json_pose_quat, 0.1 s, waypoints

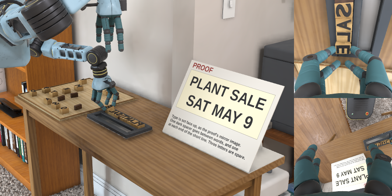R 343 -279 425, 0 0 -100, 0 100 0, 112, tips 19 -66 131, 19 66 131, -19 66 131, -19 -66 131. L 430 200 46, 15 4 -99, -92 -35 -15, 29, tips 19 23 131, 19 -23 131, -19 -13 129, -19 12 129. Base. Camera 47 -1586 736, 28 90 -34, 95 -30 0
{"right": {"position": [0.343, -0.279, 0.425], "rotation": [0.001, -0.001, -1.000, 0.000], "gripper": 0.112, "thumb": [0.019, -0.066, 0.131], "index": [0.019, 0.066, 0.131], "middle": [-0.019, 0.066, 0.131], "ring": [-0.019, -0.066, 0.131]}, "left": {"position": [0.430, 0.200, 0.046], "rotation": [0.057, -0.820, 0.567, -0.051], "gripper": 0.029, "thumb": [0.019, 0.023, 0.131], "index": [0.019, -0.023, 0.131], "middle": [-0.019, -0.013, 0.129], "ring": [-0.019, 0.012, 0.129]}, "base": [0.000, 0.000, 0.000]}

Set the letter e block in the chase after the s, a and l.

{"right": {"position": [0.343, -0.280, 0.425]}, "left": {"position": [0.426, 0.198, 0.042], "rotation": [0.045, -0.821, 0.568, -0.035], "gripper": 0.015, "thumb": [0.019, 0.019, 0.130], "index": [0.019, -0.015, 0.129], "middle": [-0.019, -0.017, 0.130], "ring": [-0.019, 0.016, 0.130]}}
